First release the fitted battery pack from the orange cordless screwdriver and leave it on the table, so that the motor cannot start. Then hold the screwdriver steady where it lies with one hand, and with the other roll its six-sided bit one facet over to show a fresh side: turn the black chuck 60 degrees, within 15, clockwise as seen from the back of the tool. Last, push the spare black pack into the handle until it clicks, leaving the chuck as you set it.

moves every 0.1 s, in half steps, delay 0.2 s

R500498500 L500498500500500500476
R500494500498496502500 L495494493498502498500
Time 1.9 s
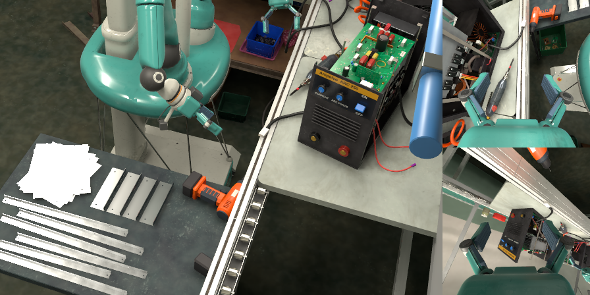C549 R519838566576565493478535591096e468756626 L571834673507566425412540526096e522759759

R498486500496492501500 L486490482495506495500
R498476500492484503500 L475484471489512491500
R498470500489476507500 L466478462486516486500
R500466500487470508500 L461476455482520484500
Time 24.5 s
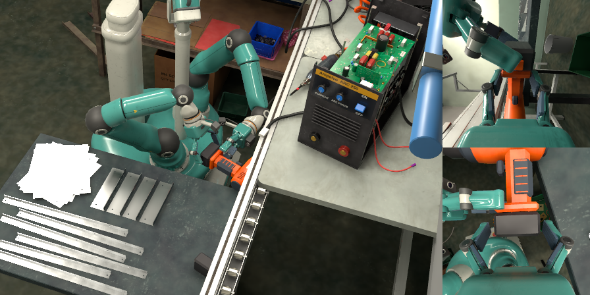C549 R517915604541587472444500417096e425887613 L529914605444501417499600502053e539876710

R500496500500500500460
R500498500500500500460
R498498500500500500460
hold
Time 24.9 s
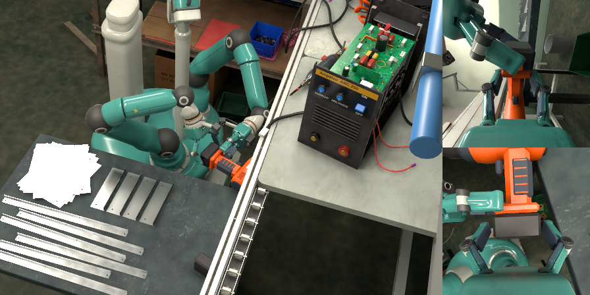C549 R517915604541587472443500418096e425886613 L529914605444501417499600502053e539876710

R500496500500500500460
R500498500500500500460
R500498502500500500490
R500498502500500500490
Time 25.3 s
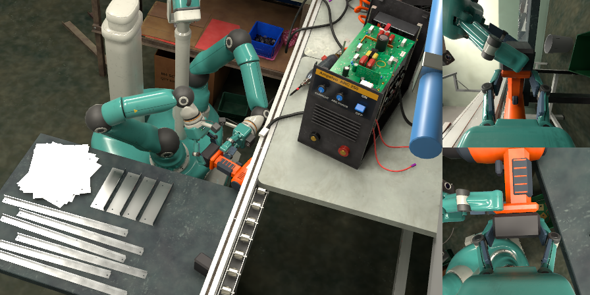C549 R517915604541587472443500418073e425886613 L529914604444501417499600502054e539876710

R500498500500500500490
hold
hold
hold
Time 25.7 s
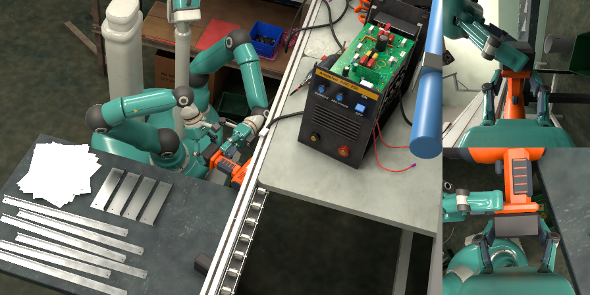C549 R517915604541587472443500418073e425887613 L529914604444501417499600502053e539876710

hold
R500492502
R500486502
R502482500
R502480500
R500478500
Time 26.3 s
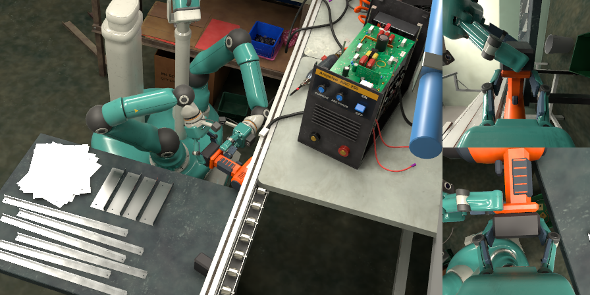C549 R517914604540587472443499418073e426886612 L529913605444500417498600501053e539876710

R500474500
R498478502
R500484502
R500488500
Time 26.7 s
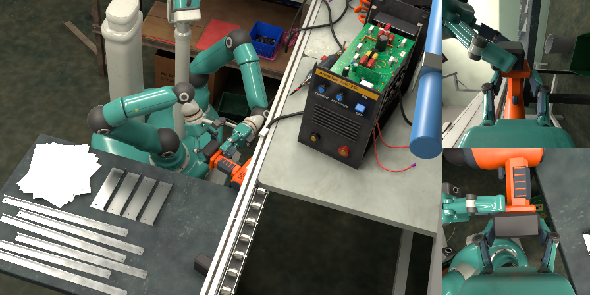C549 R517910604541587472443500418073e427886610 L529914605444500417499600501053e539876710

hold
hold
R498498502
hold
R498494502
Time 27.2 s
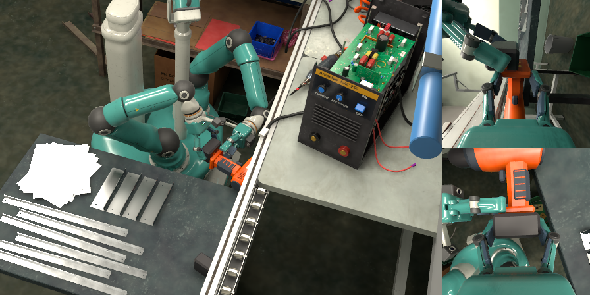C549 R517909604541587472443500418073e428886610 L529914604444501417499600502053e539876710

R494480503
R488462502
R482444486500498500500
R482436466
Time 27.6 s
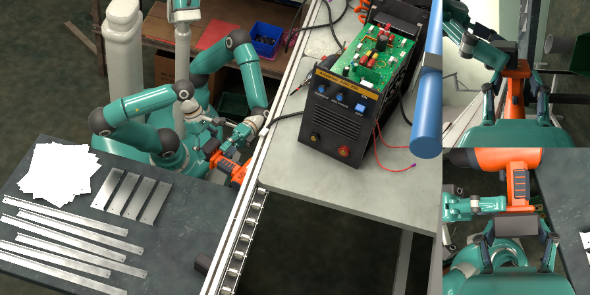C549 R516906604541587472443500418073e429887607 L529914605444501417499600502053e539876710

R486452448500498500500
R494472435498498500500
R497484431498498500500
R498492433498498500500
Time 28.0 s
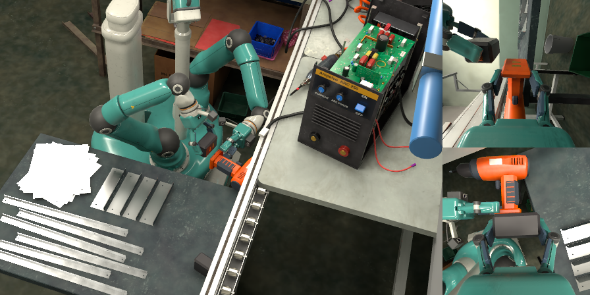C549 R513896596541587473445501416073e428881619 L529914604444501417499600502053e539877710

R498498433498498498500
R499502429498498498500
R497504423498498500500
R496510417
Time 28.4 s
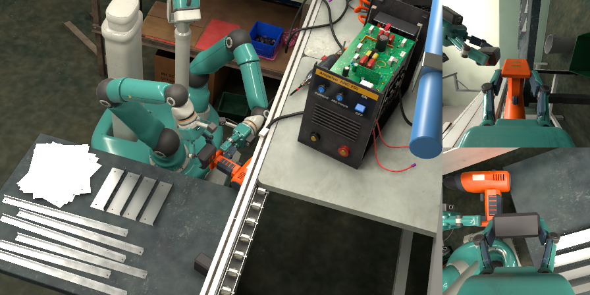C549 R513895581542587474447501416073e438871638 L529914604444501417499600502053e539876710

R495514413498496500500
R495518413
R493522412500498500500
R493526414500498500500
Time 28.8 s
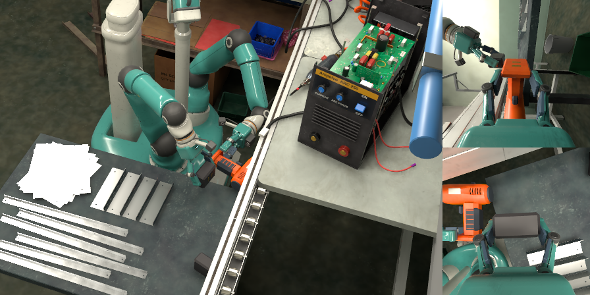C549 R513897565543587475448500414073e452865639 L529914605444501417499600502053e539876710

R492532418498498500500
R493536427498498502500
R494538437498498502500
R494538453
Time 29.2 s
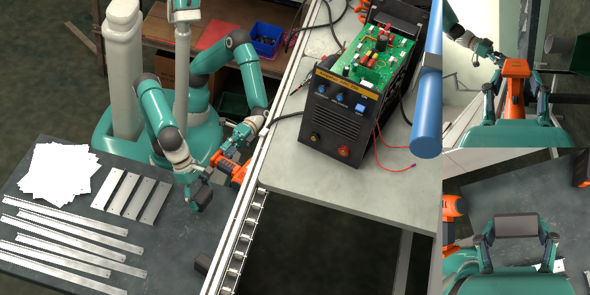C549 R511905544543587476450501413073e466864625 L529914605444501417499600502053e539876710

R495530473
R498522488500500500500
R499520496
R498514498500498500521
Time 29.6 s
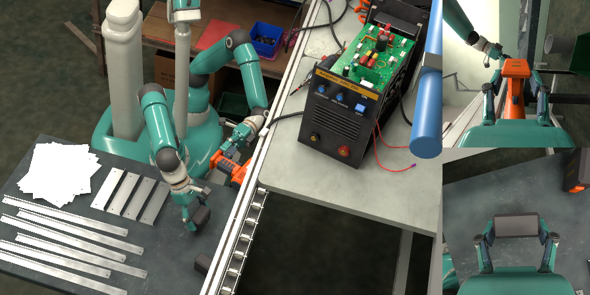C549 R511913535543587475451500413073e468866619 L529914604444501417499600502053e539876710

R500504500
R500500502500500500500
hold
hold
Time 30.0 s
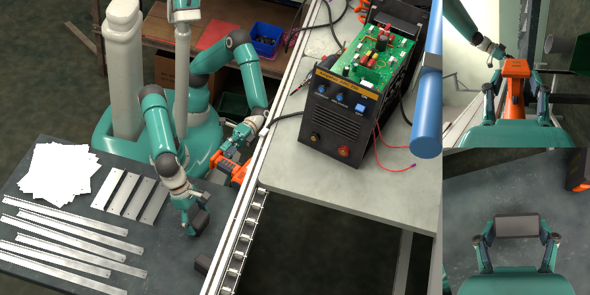C549 R511916534543587476452500412083e468866618 L529914604444501417499600502053e539876710

hold
hold
hold
R491482505502500502500
R482462512501502504500
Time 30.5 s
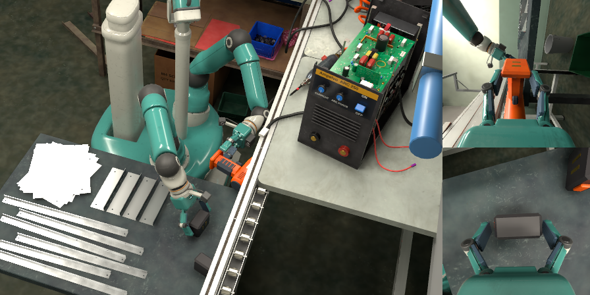C549 R511916535543587476452500412094e468866618 L529914605444501417499600502053e539876710

R473438523503502506500
R471422537507502509500
R487424559508504513500
R508436578510504515500
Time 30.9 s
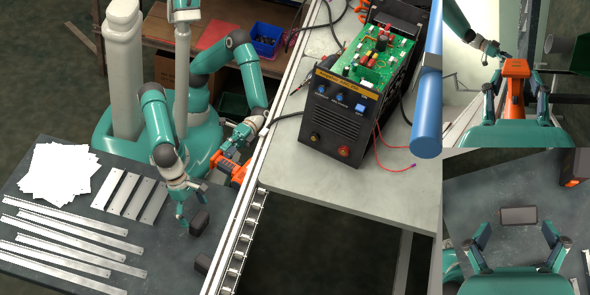C549 R506907538540589477451500413094e468865620 L529914604444501417499600502053e539876710

R527452590512504516500
R538466595512504518478
R546476596512504518500
R550484597512504518500
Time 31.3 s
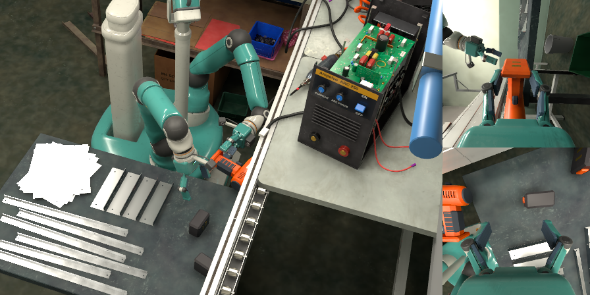C549 R510894558527595484447500415094e462865625 L529914605444501417499600502053e539876710

R552490597512504516500
R554492597510502515500
R553498593510502513500
R550506587511502511500
